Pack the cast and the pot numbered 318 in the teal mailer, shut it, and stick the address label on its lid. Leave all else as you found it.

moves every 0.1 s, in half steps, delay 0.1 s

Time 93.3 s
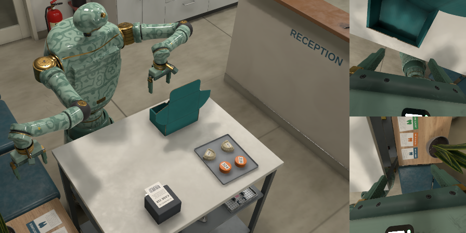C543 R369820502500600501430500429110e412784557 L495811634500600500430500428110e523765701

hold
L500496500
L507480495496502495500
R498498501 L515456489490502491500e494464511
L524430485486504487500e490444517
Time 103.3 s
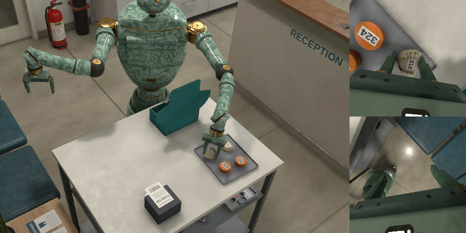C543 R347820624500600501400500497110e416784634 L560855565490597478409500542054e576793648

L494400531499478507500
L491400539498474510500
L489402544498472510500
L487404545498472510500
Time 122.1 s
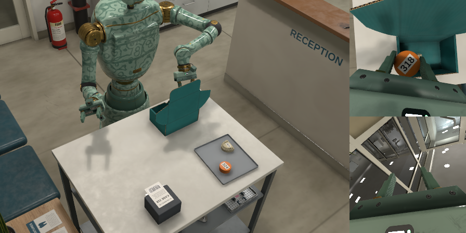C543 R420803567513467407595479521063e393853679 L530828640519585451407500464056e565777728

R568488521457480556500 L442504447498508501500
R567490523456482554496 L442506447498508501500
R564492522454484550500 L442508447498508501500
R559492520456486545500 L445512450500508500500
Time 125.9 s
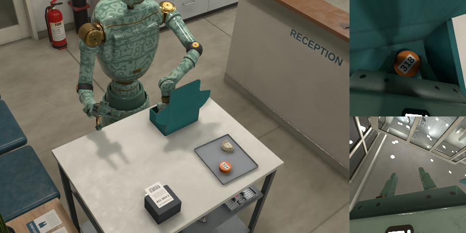C543 R444800574559448438579553530054e389852673 L510860615513585448403500476056e540798705

hold
hold
hold
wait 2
R509498505492498508497 L499484503
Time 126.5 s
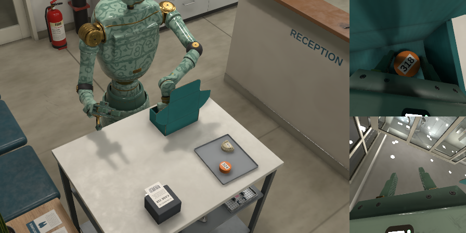C543 R444800574559448438579553530054e389852673 L510860615513585448403500476067e540798705

R519496509483496516500 L499464503
R537496515470492526500 L498434505
R551494522457486536491 L495408509
R557496526448484540500 L493398518
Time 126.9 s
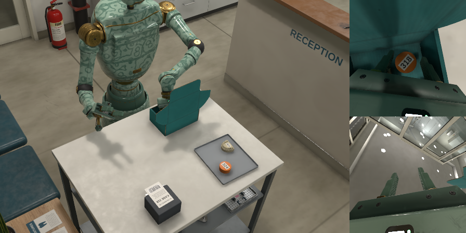C543 R450800577569448450569569523042e390851670 L509850616513585448403500476067e542794705

R557496526446482541500 L494398527
R557498526445480539500 L503408542500510500500e540442526
R554498524443478540500 L516420558500520500500
R552500523442478538500 L530434574500526500500
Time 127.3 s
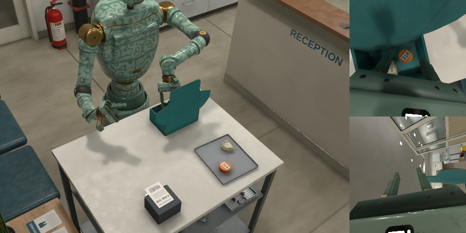C543 R463800582588457481543590498042e390846659 L510830623510584447402500481067e548782708

R547502523442476536497 L535444581500530500500
R544504520441474534497 L537450584501532502500
R540504517442474532500 L537452584501534502500
R538504516443472529500 L537452586500534500500
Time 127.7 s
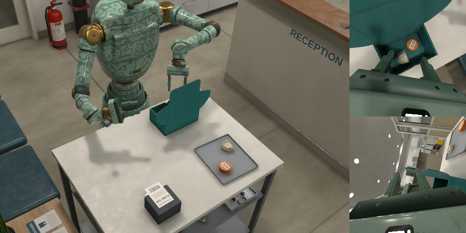C543 R473800586597480512523590462039e391835644 L517817640498584446400499503067e563776725

R533506516443470529500 L538452584500534500500
R530508513443468529500 L543456575498536501500
R526508510443468529500 L548460564498536501500
R526508509442466527500 L552468545500536500500
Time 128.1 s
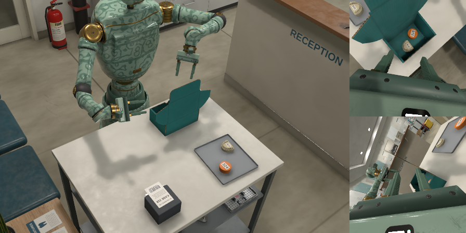C543 R481802589593511536518570431039e397821631 L527808656484583447404500529067e572775745

R522510506441464525500 L557476526500538500488
R519512503442464523500 L564488501501538502500
R518512501444464522500 L569498479499536503484
R515512500444462522500 L571508458498534501500
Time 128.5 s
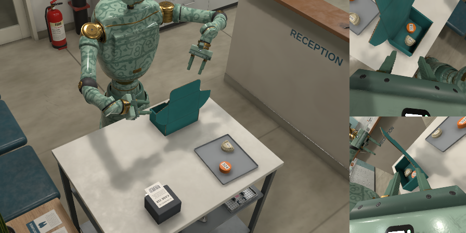C543 R485805590576545547529540413039e407806623 L540803660469583453416499554043e575777755

R514510496444462522500 L573516442497534499500
R511510495445462519500 L572520434497532499500
R510510493451464517500 L568518436497528499500
R507508495464474511500 L553514451499522498500
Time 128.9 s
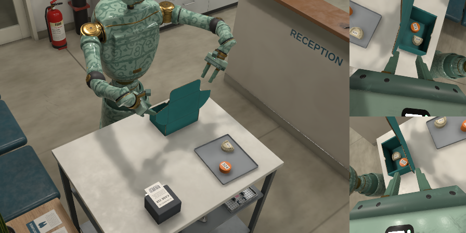C543 R488808589554574541551510415039e418794621 L555807647457582462433499574043e571780742

R503504497475484508500 L534508468499514498497
R499500498487492506500 L517502484498506496500
hold
L500500500
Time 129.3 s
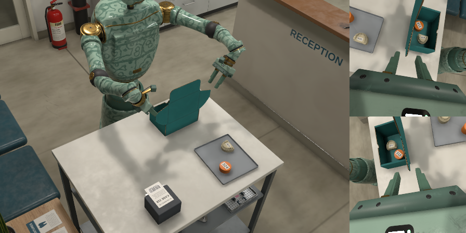C543 R489808588545582534560500420039e422790622 L562809641454582466440500580040e565779729

hold
L500500500500500500500
hold
L498498501
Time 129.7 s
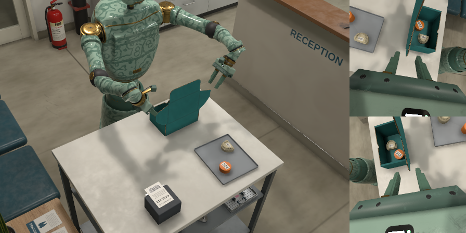C543 R489808588545582534560500420039e423790622 L562809641454582466440500580040e565779728

hold
hold
R509510511 L491510493
R518522521499500498491 L480524485500500500490
R524534525 L473536479
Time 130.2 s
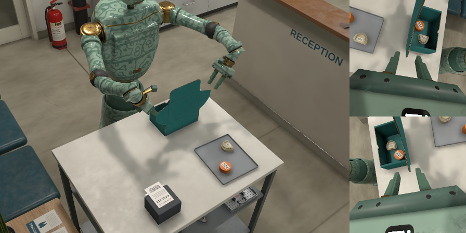C543 R491810589546582534560500420036e423791622 L560811640454582466440500580040e565780728

R525540522500500500495 L472540480500500500488
R521534517 L477534486
R512522512 L488522492
R505508507 L494510496
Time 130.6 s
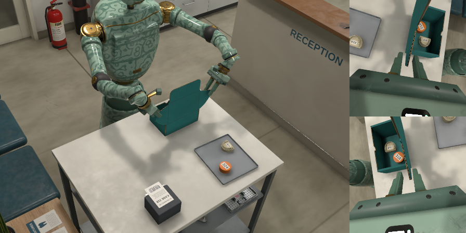C543 R495818593546582534560500420025e424798624 L555819636454582466440500580025e563784725

hold
hold
R499500503500500500475 L499498503500500500475
hold
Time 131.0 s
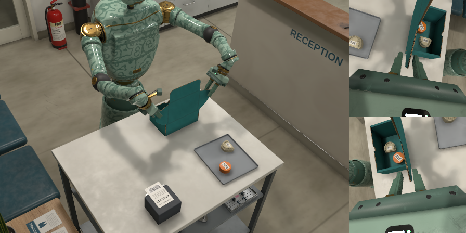C543 R496818594546582534560500420025e424798624 L555819636454582466440500580025e563785725

hold
R500498500
hold
hold
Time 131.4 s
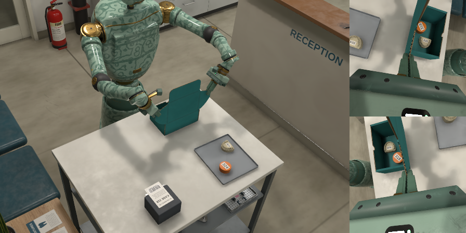C543 R496819594546582534560500420002e424799624 L555819636454582466440500580002e563785725

hold
R497498503500506500500 L497500503499492498500
R496498506500512500500 L495500504499486498500
R494498511500522500500 L492500508500476500500
R493500514502530499500e467538504 L490500511500468500500
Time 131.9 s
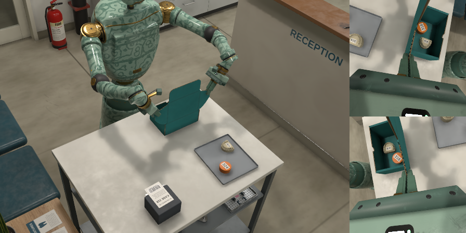C543 R496818594548582532556499417002e422801624 L554819636456582463436500577002e564786728

R492500517502534499500e466540506 L487500514500466500500e524496546
R495500518503536501500 L486500513500464500500
R497500519503536501500 L485500511503464501500
R497498519503536501500 L485500511503464501500
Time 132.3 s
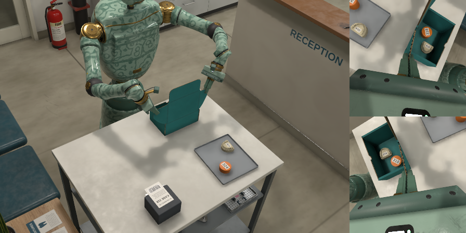C543 R494818597554582519533499406002e414809625 L552819638467582453418501558002e569785737

R497500519502536499500 L482500510502466499500
R499500518502536499500 L482500508500466500500
R501500517501534502500 L481500506500466500500
R502500519503534501500e493512505 L482500503503466501500
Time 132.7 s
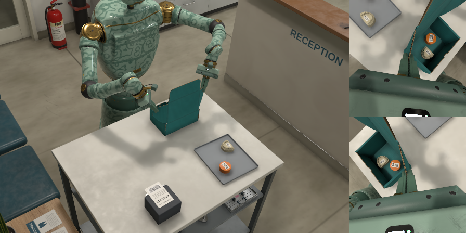C543 R493818600558582503506499400002e408813626 L549819640481582445406501533002e571784743

R502500519503534501500 L482500503501466502500
R503500518501534502500 L482500503501466502500
R505500517501534502500 L481500502500466500500
R505500517503534501500 L480500500502466499500
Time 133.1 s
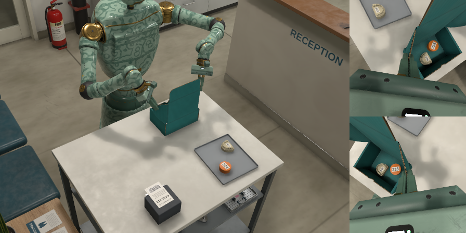C543 R494818604556582487479499402002e406815627 L546819641496581442400500506002e572781743

R507500517500534500500 L480502498502466499500
R507502517500534500500 L480502498500466500500
R508502518498534496500 L480504500497466499500
R506504519496534495500e518510507 L478506501495468498500
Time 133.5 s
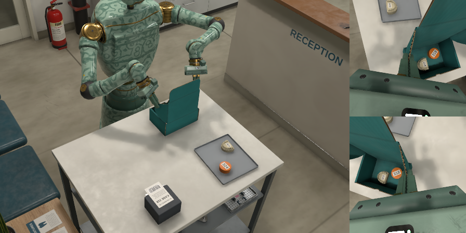C543 R495818607551581472453499412002e407815627 L542819641513581443402501478002e570778738

R506506519493532494500 L478508501494468496500
R504508520492530492500 L477510501491468495500e482488464
R502510521491528489500 L477512503489472494500
R502512521488528488500 L478514505486474493500
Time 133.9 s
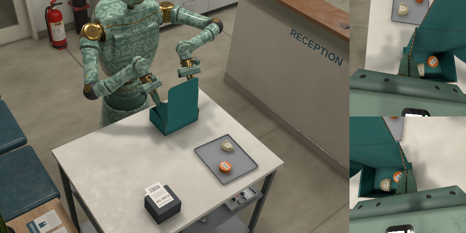C543 R496819611546576455431499427002e411817629 L538820642531576443411501453002e567775731

R501516522485524485500 L479518507481478491500
R496520521480518480500 L478522510477482488500
R492522521478510479500 L480526513476488484500
R491524519476504480500 L482528514475494482500
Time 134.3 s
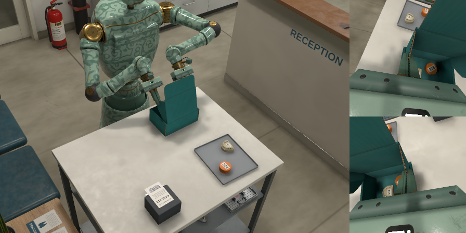C543 R496823616546563437418501442002e410825634 L534823643548563438421499438002e563778724

R490528517474502481500 L487530514474498481500
R490528517472498481500 L488532514476500480500
R490530513472496481500e453504503 L488534514475502478500
R492528512473496483500e460500502 L490532513478502479500e487570506
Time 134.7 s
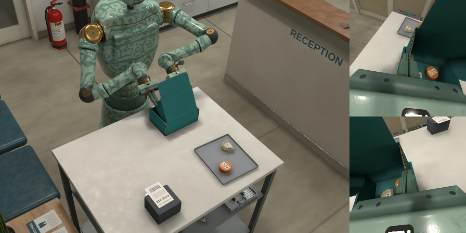C543 R493828619552540425417503444002e401830637 L531828646557540428423497436002e561788722

R493522509479496487500 L493526509484502483500e490562511
R497514508486498493500 L496520506489502490500e491542508
R500508504495498498500 L497512503
hold
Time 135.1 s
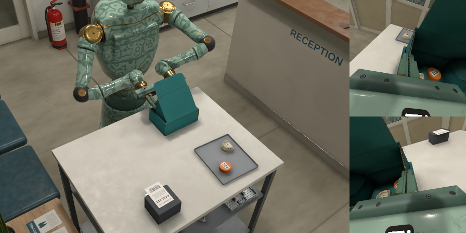C543 R492833621557521420418503443002e394830638 L530833648560521423422497438002e558800724

hold
hold
R501500502501498502518
hold
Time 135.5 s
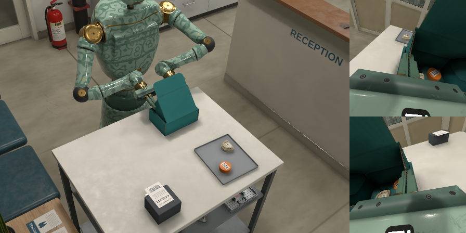C543 R492833621557520420418503443002e394830638 L529833648560520423422497438002e558801724

hold
hold
R495496504
R488494514
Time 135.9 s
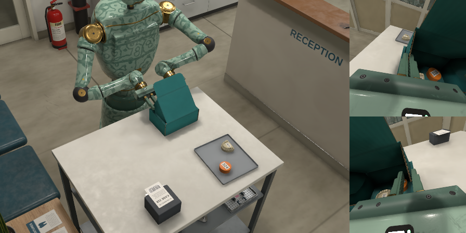C543 R492833622557520421419503442020e394830638 L529833648560520422421497438002e558801724

R474494525501498502500
R458492534501496506500
R444498522499490513500e443476490
R436508493500480520500e414434467
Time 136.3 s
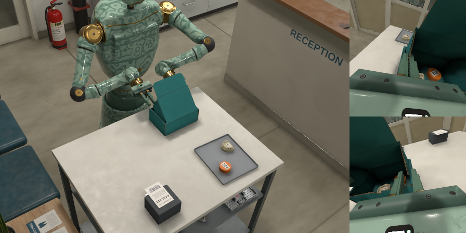C543 R485832628559523422420500440020e390831639 L529833648560520422421497438002e558801724

R438508472500476524500e403408461
R451500467499474529500
R470488467499474529500
R490476472501474528500
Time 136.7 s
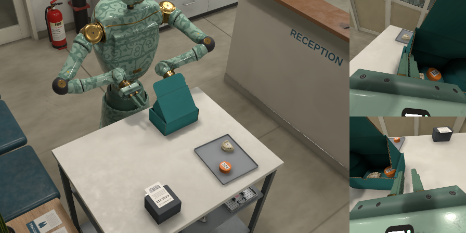C543 R473833622567534434434485426020e371814633 L529833648560520422421497438002e558801724

R508466473500474526500
R524456474500474526500
R533448475501474528500
R539442474501472528500
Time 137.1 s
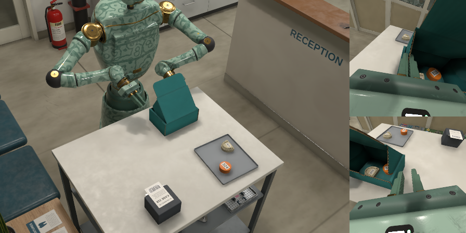C543 R476825617570548447454474415020e367799628 L529833648560520422421497438002e558801724

R542442475500472526500
R542442475499474527500
R541444478499474527500
R540446481501474528500
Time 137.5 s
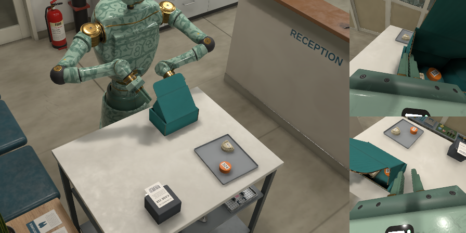C543 R485812611568562461478466409020e375789622 L529833648560520422421497438002e558801724

R541452489501474528500 L500504500
R542460501500472526500
R544470516499472527507
R546478526499474527500
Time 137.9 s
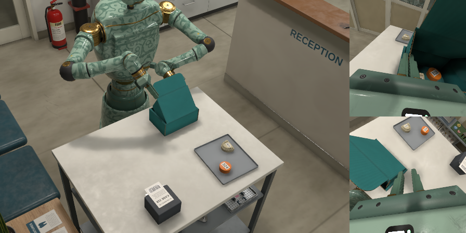C543 R494803610561575475505465407020e389779618 L529833648560520422421497438002e558801724

R547486538499474527517
R547494549500474526500
R549500557500474526515
R549504562499474527500
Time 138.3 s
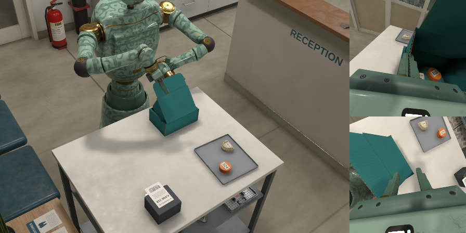C543 R505801619548587485530468410055e407772618 L529833648560520422421497438002e558801724

R549506562499474527500
R548504560499476527500
R540502552499478522500
R527502538500484515500
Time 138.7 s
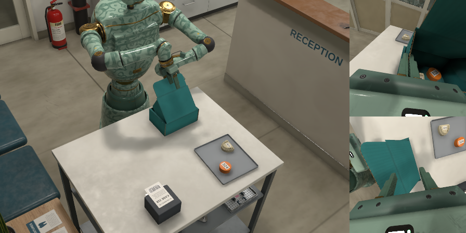C543 R515802632531595492553476418057e426766623 L529833648560520422421497438002e558801724

R516500521500492509500
hold
hold
hold
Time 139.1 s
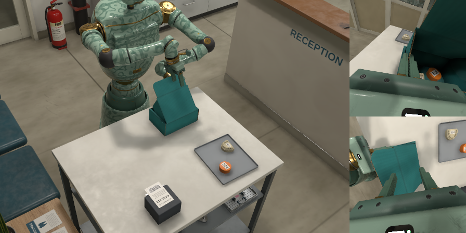C543 R518802636526596494559479422057e434764627 L529833648560520422421497438002e558801724

hold
R494504507500498500500
R489512516
R484524522
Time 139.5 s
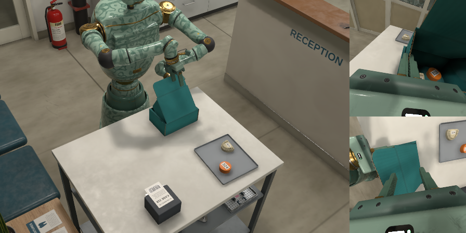C543 R518803637526596494559479422057e434764626 L529833648560520422421497438002e558801724

R480534528
R481542526
R485548520
R493556509
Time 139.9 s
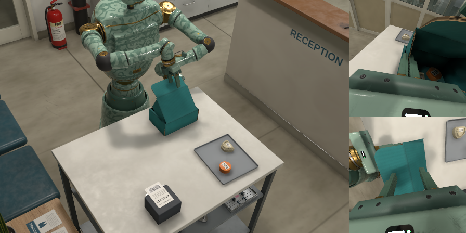C543 R514810642527596494559479422056e431767625 L529834648560520422421497439002e558801724

R500556500
R504544494
R504528494
R500504500 L502500499502498499500
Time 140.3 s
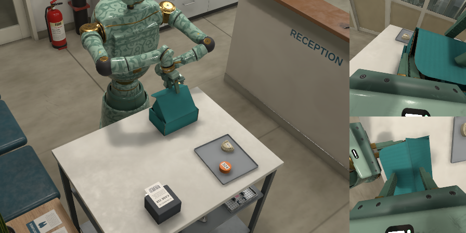C543 R514820642526596494559479422057e431773624 L529834648560520422421497439002e558801724

R494484507 L502500499
R494472507
R495470504
R499482503
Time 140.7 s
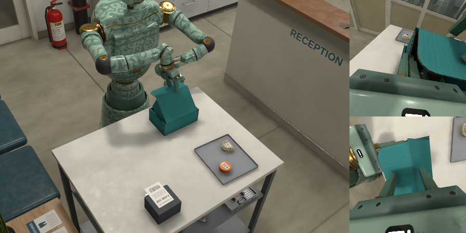C543 R513816643526596494559479422057e431772624 L529834648560520423421497438002e558801724

hold
hold
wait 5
L500500500502498499516
hold
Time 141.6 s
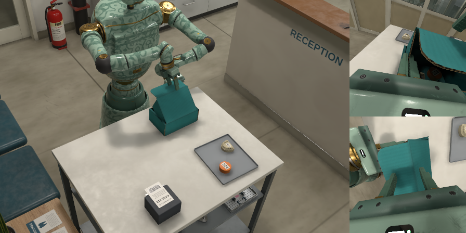C543 R513815643526596494559479422057e431770624 L529834648560520423421497438002e558801724

hold
R500500500 L500498500500500500500
L496498506
L487494516e500528515
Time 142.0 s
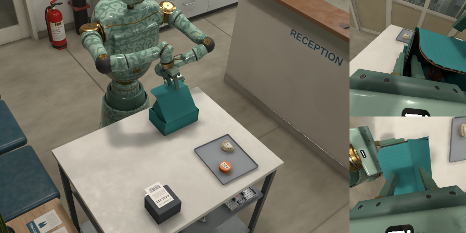C543 R513815643526596494559479422057e431770624 L529834648561521423422498438018e558801724

L481492532501502502500e503546532
L482488549502502506500e507550547
L502488556507506512500e523526564
L536492552514512518500
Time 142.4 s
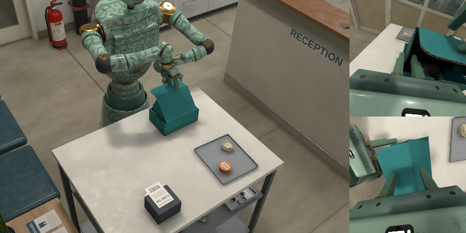C543 R513815643526596494559479422057e431770624 L526833655559523423421497439018e559809730

L556496533517514523500
L556498504518514527500
L550500479519514529495
L542500460519516529500
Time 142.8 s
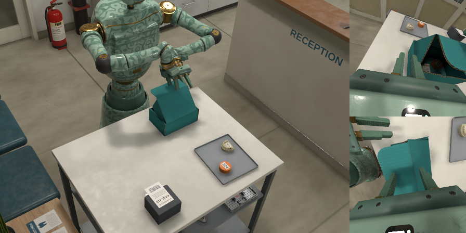C543 R513815643526596494559479422057e431770624 L536832661546541422417490446018e570797745

L538500447521516528495e514436513
L538500436521516528500e507442495
L537500429519514529492
L534500428519514529500
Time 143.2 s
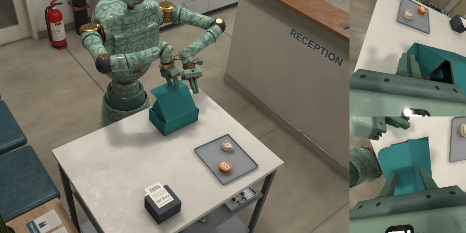C543 R513815643526596494559479422057e431770624 L545833650527561425414481453008e573784749

L533500429519516529500
L528502433519516529500
L515506439516516528500
L501512441513516529500
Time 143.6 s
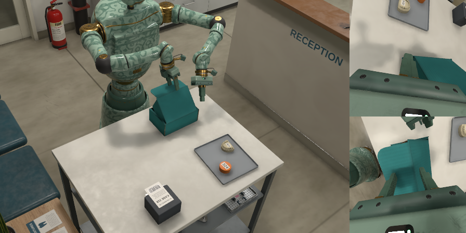C543 R513815643526596494559479422057e431770624 L552833635505575434415469459000e571777740

L481520447506516530500
L460528454498516531500
L444538461494514531500
L434542468494514531500
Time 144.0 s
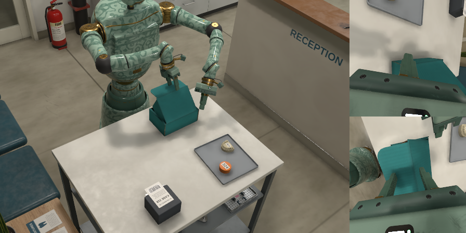C543 R513815643526596494559479422057e431770624 L548837623480576438419452467000e566784730

L437538475494514527500
L452528484495510519500
L472516490497506512500
L486508497498502505500
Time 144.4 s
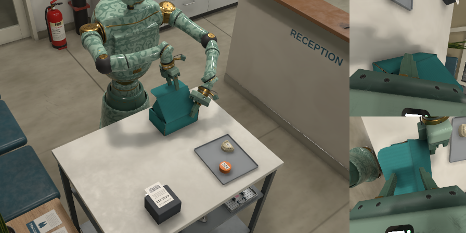C543 R513815643526596494559479422057e431770624 L536845618460568439427435476000e560796724

L494504501
hold
hold
R497512493
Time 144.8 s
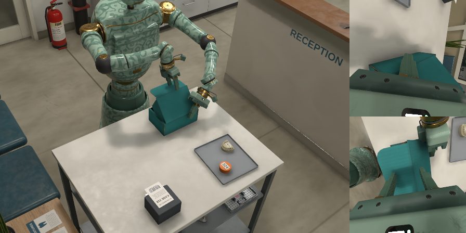C543 R513815643526596494559479422057e431770624 L535846617458566438429433478000e559798723

R493526488500502500500
R496534486
R503536488
R509534485497500499500
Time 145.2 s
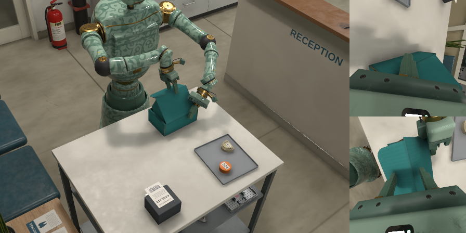C543 R513820641526596494559480421057e429773623 L534846617458566438429434477000e559798723

R514530481495500498500
R513526479494500496500
R510524483494500496500
R503528492491500493500
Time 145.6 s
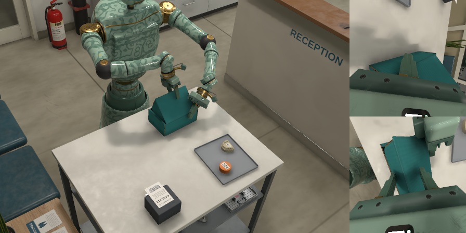C543 R515826637527596492558477422057e430778623 L534846617458566438429434477000e559798723

R497532503486500488500
R495534509486500488500
R495536509490500491500
R495532509499500498500
